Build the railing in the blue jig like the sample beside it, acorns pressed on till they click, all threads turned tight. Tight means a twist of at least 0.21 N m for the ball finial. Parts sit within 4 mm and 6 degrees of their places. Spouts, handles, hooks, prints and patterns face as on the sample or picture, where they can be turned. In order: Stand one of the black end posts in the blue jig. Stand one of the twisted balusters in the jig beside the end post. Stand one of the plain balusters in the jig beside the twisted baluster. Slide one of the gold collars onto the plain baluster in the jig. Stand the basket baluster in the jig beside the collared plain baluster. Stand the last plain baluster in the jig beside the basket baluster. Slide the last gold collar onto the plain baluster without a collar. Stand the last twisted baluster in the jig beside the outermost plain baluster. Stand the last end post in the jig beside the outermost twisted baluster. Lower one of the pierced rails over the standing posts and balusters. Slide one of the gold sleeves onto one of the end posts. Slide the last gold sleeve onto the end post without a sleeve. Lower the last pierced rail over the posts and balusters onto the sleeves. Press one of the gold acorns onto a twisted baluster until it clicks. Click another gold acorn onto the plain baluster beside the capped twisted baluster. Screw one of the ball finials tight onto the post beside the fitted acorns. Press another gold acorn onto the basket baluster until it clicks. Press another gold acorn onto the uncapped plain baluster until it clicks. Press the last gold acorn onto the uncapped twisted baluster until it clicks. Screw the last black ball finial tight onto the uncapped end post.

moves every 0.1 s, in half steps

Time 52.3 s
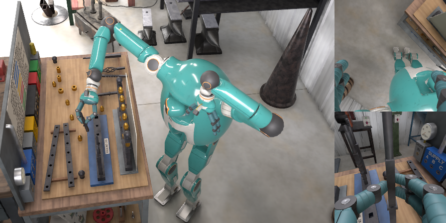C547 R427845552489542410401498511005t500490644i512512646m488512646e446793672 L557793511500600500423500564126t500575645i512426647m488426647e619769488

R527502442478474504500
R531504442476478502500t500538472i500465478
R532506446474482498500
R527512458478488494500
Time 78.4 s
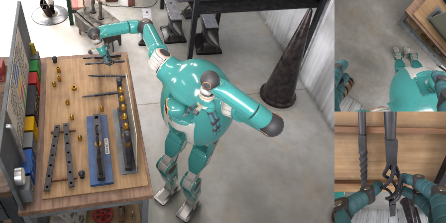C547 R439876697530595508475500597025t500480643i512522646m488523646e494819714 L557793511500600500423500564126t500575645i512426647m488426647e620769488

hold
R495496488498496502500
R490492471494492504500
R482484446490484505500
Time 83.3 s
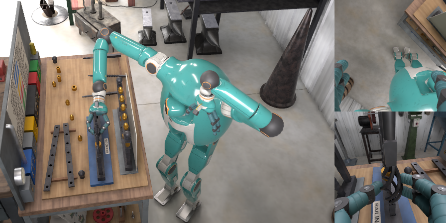C547 R441861550504537407400500496025t500480643i512521645m488522646e442808672 L557793511500600500423500564126t500575645i512426647m488426647e619769488

R500518498
R502520500
R502522502
R500520500
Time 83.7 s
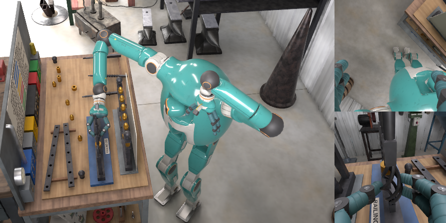C547 R441865550504537407400500496024t500480643i512521645m488522646e441811672 L557793511500600500423500564126t500575645i512426647m488426647e619769488

R500516500
hold
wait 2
R500500500t500522491i500479492m500478492
Rt500502500i500498500m500498500
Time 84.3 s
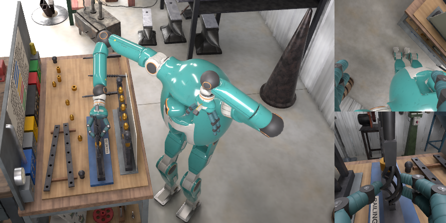C547 R441867550504537407400500496025t500480643i512521645m488522646e441813671 L557793511500600500423500564126t500575645i512426647m488426647e619769488

Rt500499500i500501500m500501500
Rt500498500i500503500m500503500
Rt500498499i500503499m500503499
Ri500502500m500502500
Ri500501500
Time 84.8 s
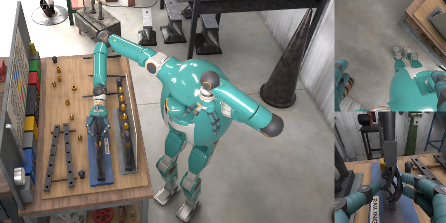C547 R441867550504537407400500496032t500476644i512525645m488526646e441813671 L557793511500600500423500564126t500575645i512426647m488426647e619769488

Rt500499500i500501500
Rt500497501i500502500m500501500
Rt500496502i500502501
R500498500i500502501
Rm500501501
Rt500499500
Rt500499500
hold
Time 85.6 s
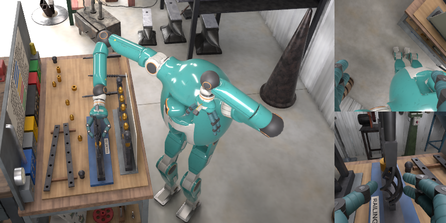C547 R441867550504537407400500496039t500471645i512528647m488528647e441813672 L557793511500600500423500564126t500575645i512426647m488426647e619769488

R502500502t500502500i500498500m500498500
R501498508t500512497i500491498m500491498e505508512
R501496516t500503499i500497499m500497499e512520523
R498494524t500512496i500490497m500489497e521532538
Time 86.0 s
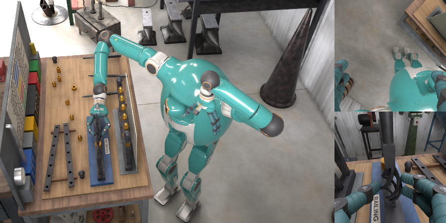C547 R441866552504537407400500496031t500476644i512524646m488524646e442814674 L557793510500600500423500564126t500575645i512426647m488426647e619769488

R498494530t500496502i500501501m500501501e527536544
R487488535504502496500i500502501e531530546
R477490540513504491500e529518540 Le502498502
R465490539519504487500t500498500e518500527
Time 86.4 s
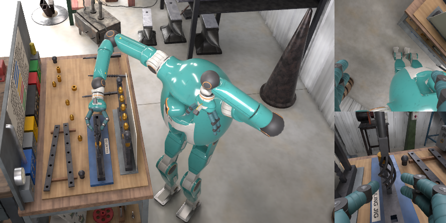C547 R438864560504542410400505497034t500474646i512525646m488524647e449820683 L558793511500600500423500564126t500575645i512426647m488426647e620769488

R455490535523506482500i500501500m500501500e505478508 Le500502500
R447490532528506478500e496466494
R446492528530506476500
R448486526528508478500
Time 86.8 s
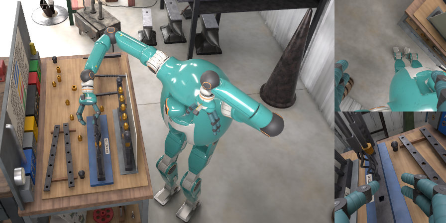C547 R426863567509559420402521504034t500474645i512525646m488525647e448815683 L557793511500600500423500564126t500575645i512426647m488426647e620769488

R450490528528510480500
R450482524523516486500
R452474520519524491500
R456470519516530497500
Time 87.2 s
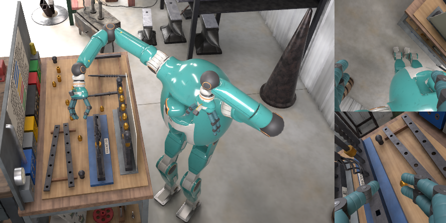C547 R416858573505571430407528522034t500474645i512525646m488525647e447806679 L557793510500600500423500564126t500575645i512426647m488426647e620769488

R461466517514534503500
R474472526512534501500
R489486541514532497500
R504502558519532493500
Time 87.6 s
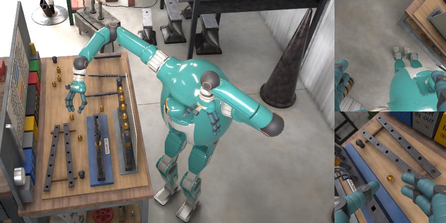C547 R411854580489578439415525547034t500474645i512525646m488525647e449806682 L557793511500600500423500564126t500575645i512426647m488426647e620769488

R521516572521530490500
R530524581521530486500
R532526583523528486500
R532526583523528486500e531516535
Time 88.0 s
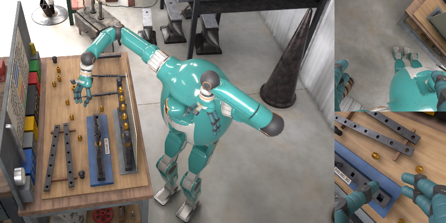C547 R417859598486588456430523568034t500474645i512525646m488525647e456813691 L557793511500600500423500564126t500575645i512426647m488426647e620769488

R534526583523528486500e532510531
R534526583523528484500e532510531
R532528583523526484500e532510529
R532526581521526486500e532504525
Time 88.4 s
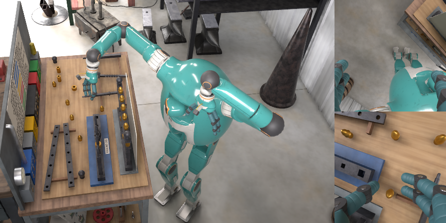C547 R424866617489596474449517584034t500474645i512525646m488525647e463816698 L557793511500600500423500564126t500575645i512426647m488426647e620769488

R532528583523528486500e532506525
R532526583523528486500e532504523
R532528581523526486500e531510520
R529528572521524486500e527512518
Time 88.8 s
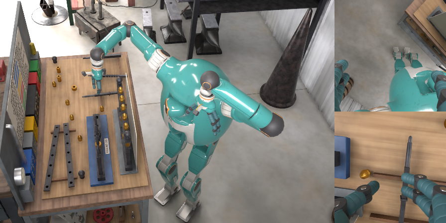C547 R431872635495600492468506595034t500474645i512525646m488525647e471818704 L557793511500600500423500564126t500575645i512426647m488426647e620769488

R521528560517520489500
R515528541511514493500
R508520521506506496500e508512505
R503512508502502498500e502514500
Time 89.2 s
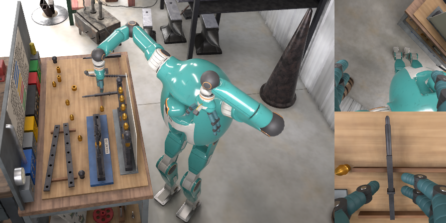C547 R434877643500600500477500597034t500474645i512525646m488525647e475820706 L558793511500600500423500564126t500575645i512426647m488426647e620769488

hold
hold
hold
R502524498t500504500i500495500m500494500
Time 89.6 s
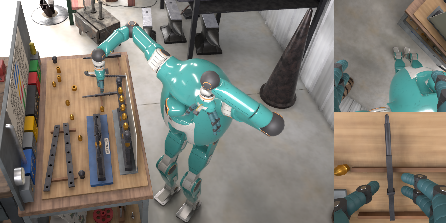C547 R434877643500600500477500597034t500474645i512525646m488525647e475821706 L557793511500600500423500564126t500575645i512426647m488426647e620769489

R504548498
R502552500502500500500t500504500m500494500
R500544500t500504500i500495500m500494499
R500532500t500504500i500495500m500494500
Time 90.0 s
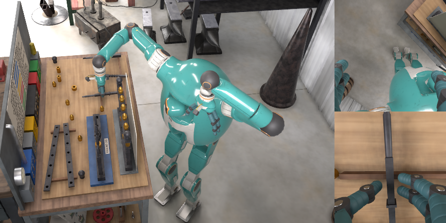C547 R435888643500600501477500597022t500479645i512519647m488517647e474822706 L557793511500600500423500564126t500575645i512426647m488426647e620769489

R500518500t500504500i500495500m500495500
R500508502t500504500i500495500m500495500
Ri500495500m500499500
Rt500504500i500495500
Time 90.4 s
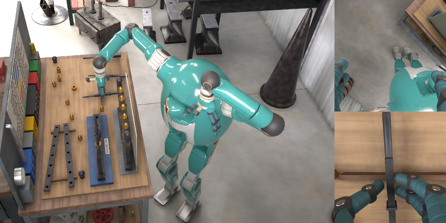C547 R435888643500600500477500597015t500482645i512514646m488514647e474823706 L558793510500600500423500564126t500575645i512426647m488426647e620769489

Ri500495500
Rt500504500i500495500
Rt500504500i500495500
Ri500495500
Rt500499500i500499500m500499500
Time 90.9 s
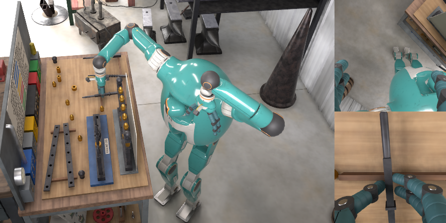C547 R435888643500600500477500597011t500484645i512511647m488514647e474823706 L558793510500600500423500564126t500575645i512426647m488426647e620769489

Rt500517492i500487494m500486494
R500506502t500532481i500474486m500473487
R500498502t500541469i500466478m500467479
R500484502t500539471m500469481
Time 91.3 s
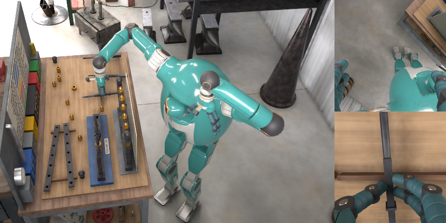C547 R434888643500600500477500597005t500488643i512509646m488510645e474823706 L557793511500600500423500564126t500575645i512426647m488426647e620769488

R500462500m500468480
R502446498
R502442498
R500450500
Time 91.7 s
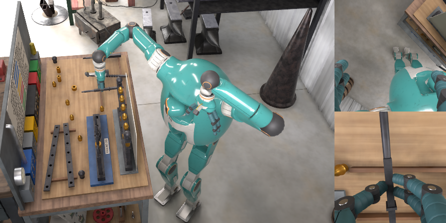C547 R435877643500600500477500597005t500488643i512509646m488510645e475821706 L557793511500600500423500564126t500575645i512426647m488426647e620769489

R500472500
hold
hold
hold
R492494493498496500500
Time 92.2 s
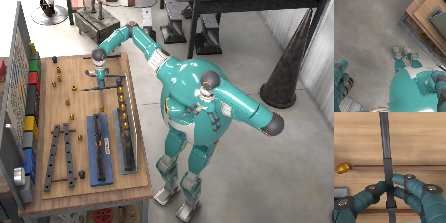C547 R435875643500600500477499597005t500488643i512509646m488510645e475821706 L557793511500600500423500564126t500575645i512426647m488426647e620769489

R483486485496492502500
R466474469494486504500
R451464456492480505500
R440456445489474507500e454474468
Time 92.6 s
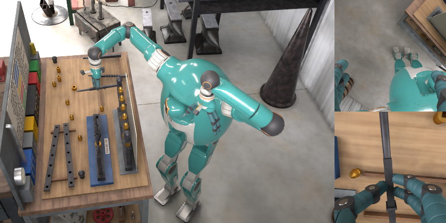C547 R428870637497600496467503594005t500488643i512509646m488510645e469819702 L557793511500600500423500564126t500575645i512426647m488426647e620769489

R434452439487470509500
R433450437487468509500
R431448437487468511500
R430448439487468509500
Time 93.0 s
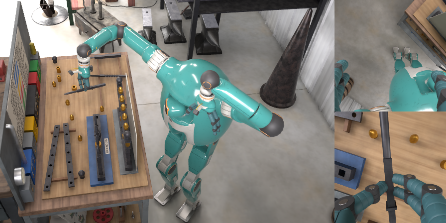C547 R413860623493599485446509583005t500488643i512509646m488510645e458813693 L557793511500600500423500564126t500575645i512426647m488426647e620769488

R430448439487468509500t500537473i500466478
R431448437487468511500
R431450437487468511500e468440443
R431448437487468509500
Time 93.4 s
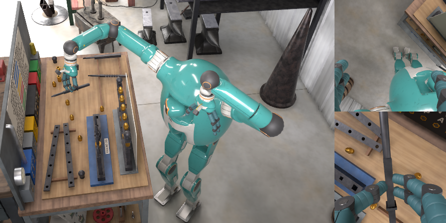C547 R397848609491596473426512567005t500488643i512509646m488510645e450802682 L557793511500600500423500564126t500575645i512426647m488426647e620769488

R432450439485468509500
R444458442483472511500
R462466447481474513500
R493480457477478510500
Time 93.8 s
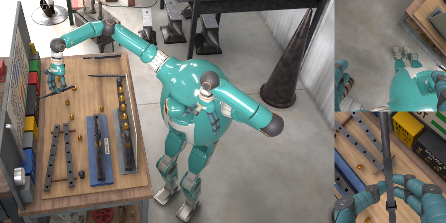C547 R385839595492591459413513547005t500488643i512509646m488510645e446790669 L557793510500600500423500564126t500575645i512426647m488426647e620769488

R519494465473482510500
R538502469467484512500
R548508470465486509500
R554510472465486509500
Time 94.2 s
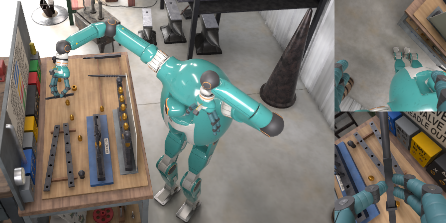C547 R391839588491580441407515535005t500488643i512509646m488510645e448799678 L557793511500600500423500564126t500575645i512426647m488426647e620769488

R554510472465486509500
R554510472465488509500e523552544
R554510470465488507500
R552510472465486507500
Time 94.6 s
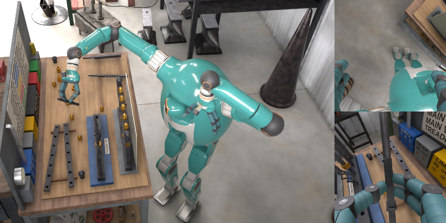C547 R404841581493559420403516520005t500488643i512509646m488510645e453811688 L557793511500600500423500564126t500575645i512426647m488426647e620769489

R552512472467486510500
R552514470467486510500
R552514470465486509500
R552512470465486509500
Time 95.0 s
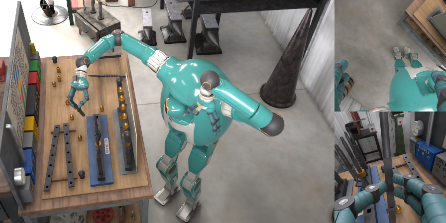C547 R416843574498536407401512506005t500488643i512509646m488510645e456828692 L557793511500600500423500564126t500575645i512426647m488426647e620769488

R552512470465486507500
R550514470467488508500e523604486
R548516472469488508500e526600478
R540518477475490508500e526588476
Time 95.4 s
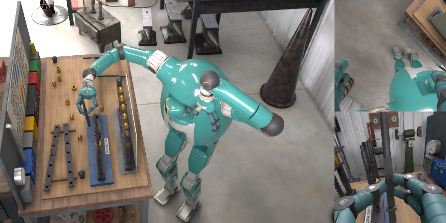C547 R427845567506511401400506495005t500488643i512509646m488510645e461850689 L557793511500600500423500564126t500575645i512426647m488426647e620769488

R529520482482492505500e524572476
R519522489490494501500e517546483
R508514497496498502500
R502508500
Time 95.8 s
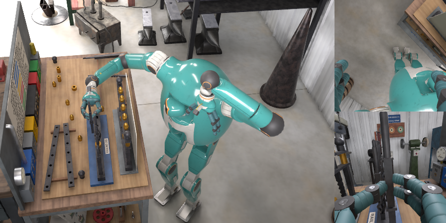C547 R432849565510502400400502490005t500488643i512509646m488510645e465861685 L557793511500600500423500564126t500575645i512426647m488426647e620769488

R500502500500500500500
Rt500537474i500465477m500467479
hold
R502500502
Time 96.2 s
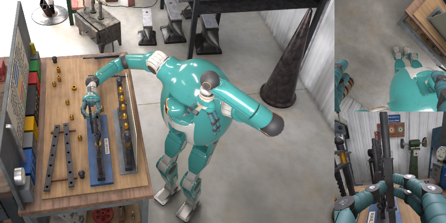C547 R432849565510502400400502490005t500488643i512509646m488510645e466861685 L557793511500600500423500564126t500575645i512426647m488426647e620769488

R512502503498500500500
R522504504
R526506504496500498500
R524506506496500498500
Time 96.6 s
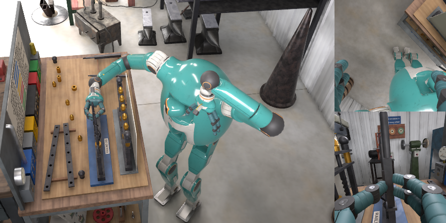C547 R435850565510500400400503490005t500488643i512509646m488510645e469863686 L557793511500600500423500564126t500575645i512426647m488426647e620769488

R514506503
R504508500
R500512500500498500500
R500514500e511520491
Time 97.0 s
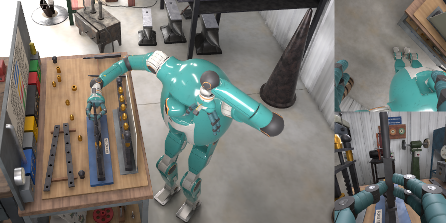C547 R437852566510499401401503490005t500488643i512509646m488510645e471865686 L557793511500600500423500564126t500575645i512426647m488426647e620769488

R500516500e513524489
R500518500e515524491
R502522500
R500518500
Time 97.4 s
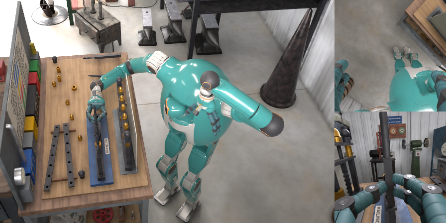C547 R437857566510499401401503490005t500488643i512509646m488510645e474870684 L557793511500600500423500564126t500575645i512426647m488426647e620769488

R500518500
R500514500
R502508500
hold
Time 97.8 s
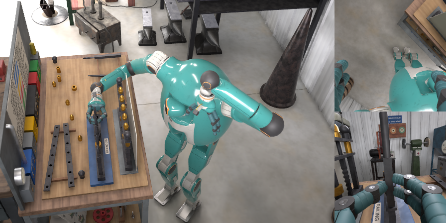C547 R437859566510499401401503490005t500488643i512509646m488510645e475872683 L557793511500600500423500564126t500575645i512426647m488426647e620769488

R500500500
hold
Rt500529483i500472484m500474485
Rt500511496i500490496m500490496
Rt500499500i500501500m500501500
Rt500498500i500502500m500502500
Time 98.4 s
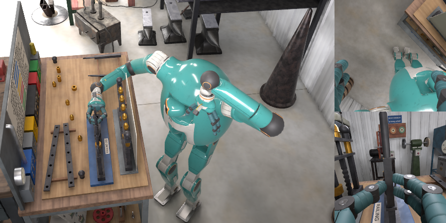C547 R437859566510499401401503490006t500487644i512510646m488510646e475872683 L557793511500600500423500564126t500575645i512426647m488426647e620769488

Rt500497500i500503500m500503500
hold
hold
Ri500504500m500503500
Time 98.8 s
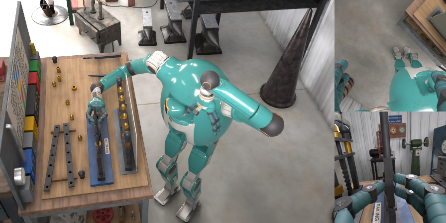C547 R437859566510499401401503490013t500483644i512513646m488514646e475872683 L557793511500600500423500564126t500575645i512426647m488426647e620769488

Ri500504500m500503500
Rt500499501i500504500m500503501
Rt500498501
Rm500502500
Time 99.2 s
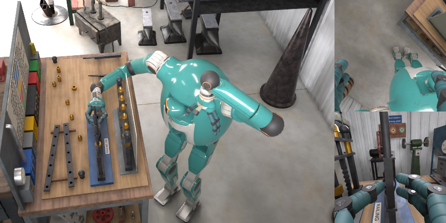C547 R437859566510499401401503490018t500482645i512517646m488517647e475872683 L557793511500600500423500564126t500575645i512426647m488426647e620769488

Rm500501500
hold
hold
hold
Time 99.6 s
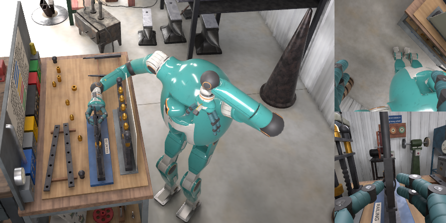C547 R437859566510499401401503490019t500482645i512518646m488518646e475872683 L557793511500600500423500564126t500575645i512426647m488426647e620769488

R500498506t500491500i500509500m500509500
R499494516t500482500i500517500m500517500
R496490530502500500500t500479500i500521500m500521500
R491488541506500500500
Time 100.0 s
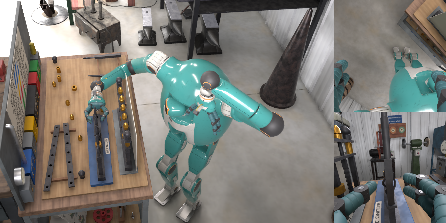C547 R437858569510500401401503490048t500467645i512531647m488531647e476871685 L557793511500600500423500564126t500575645i512426647m488426647e620769488

R480490549514498503500t500492500
R470492552522498506500
R462492553529496508500
R458494553535496509500
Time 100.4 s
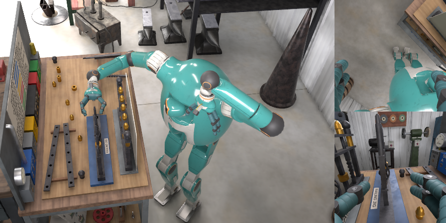C547 R431857580512516402401500488063t500459645i512540646m488540647e473859693 L557793511500600500423500564126t500575645i512426647m488426647e620769488

R458496551537496509500e464412525
R458496553537496509500e468414520
R456496553537496511500e471420512
R456498551535496511500e472426504
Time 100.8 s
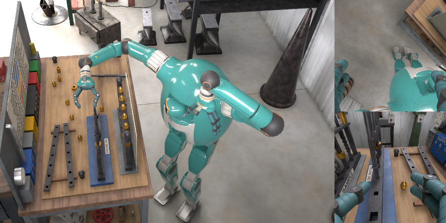C547 R421857592512543411401497485064t500459645i512540646m488540647e466841697 L557793511500600500423500564126t500575645i512426647m488426647e620769488

R458498553537496509500
R458496551537496509500
R458496551537496509500
R458498551537496509500
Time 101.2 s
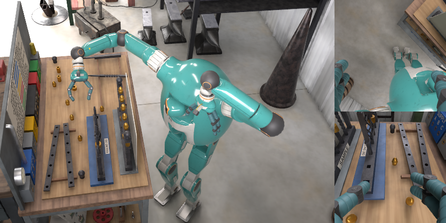C547 R413857602511564424402495481064t500459645i512540646m488540647e461827696 L557793511500600500423500564126t500575645i512426647m488426647e620769488

R460500551537496511500
R464504551537496511500
R470512552537496509500
R476518554537496509500
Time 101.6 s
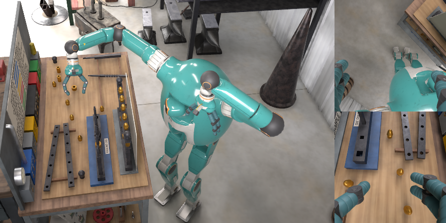C547 R404859616507585449403493475064t500459645i512540646m488540647e457817693 L557793511500600500423500564126t500575645i512426647m488426647e620769488

R480522555537496509500
R484526555537496509500
R486528555537494511500
R484528555537494511500
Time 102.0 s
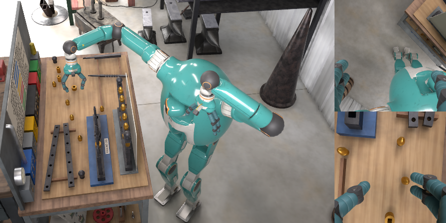C547 R400864628502597474405494470064t500459645i512540646m488540647e456812691 L557793511500600500423500564126t500575645i512426647m488426647e620769488

R484528555537496509500
R484530555537496509500
R484528555537496511500e495476490
R486528555537496511500
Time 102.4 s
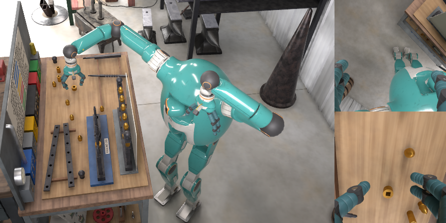C547 R396871641495600502406496465064t500459645i512540646m488540647e455807689 L557793511500600500423500564126t500575645i512426647m488426647e620769488

R484528555537496509500
R484530553535496509500
R487532545531496508500
R489532535523496508500
